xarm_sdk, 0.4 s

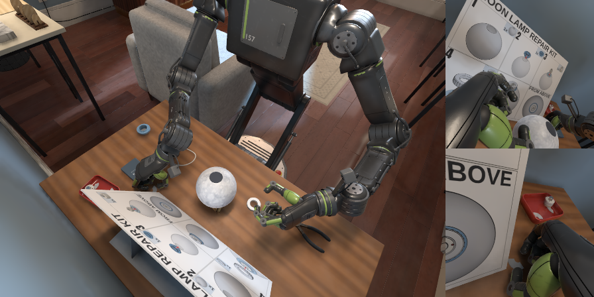R 578 -60 9, 10 12 -99, 73 -68 -1, 13, tips 17 28 106, 17 67 107, 6 43 74, -10 40 66, -21 39 60. L 474 242 170, 10 -97 -21, -100 -10 -1, 25, tips 16 -19 106, 16 -74 108, 6 -44 74, -10 -40 66, -22 -39 60. Base. Camera 737 298 699, -50 -33 -80, -60 80 5
right.set_servo_cartesian([577.6, -60.5, 9.1, -179.6, -9.1, 47.2])
right.set_gripper_position(111)
right.move_thumb(17.2, 27.5, 106.0)
right.move_index(17.3, 66.8, 107.5)
right.move_middle(6.1, 43.2, 74.5)
right.move_ring(-9.7, 40.2, 65.7)
right.move_little(-21.4, 39.1, 60.1)
left.set_servo_cartesian([474.3, 242.3, 169.9, -177.9, -77.8, -86.6])
left.set_gripper_position(219)
left.move_thumb(16.4, -19.2, 106.3)
left.move_index(16.4, -74.5, 107.7)
left.move_middle(6.2, -43.5, 74.2)
left.move_ring(-9.7, -40.4, 65.9)
left.move_little(-21.5, -39.4, 59.5)
base.move(0.0, 0.0, 0.0)

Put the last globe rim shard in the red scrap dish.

right.set_servo_cartesian([577.4, -59.9, -7.0, -179.8, -9.5, 46.6])
right.set_gripper_position(110)
right.move_thumb(17.1, 27.3, 106.0)
right.move_index(16.8, 66.8, 107.3)
right.move_middle(6.0, 43.3, 74.6)
right.move_ring(-9.8, 40.2, 65.5)
right.move_little(-20.8, 39.3, 59.9)
left.set_gripper_position(221)
left.move_thumb(16.3, -19.3, 106.3)
left.move_index(16.2, -75.1, 107.7)
left.move_middle(6.3, -43.7, 73.7)
left.move_ring(-9.7, -40.4, 65.1)
left.move_little(-21.3, -39.5, 59.6)
base.move(-0.1, 0.2, 0.0)
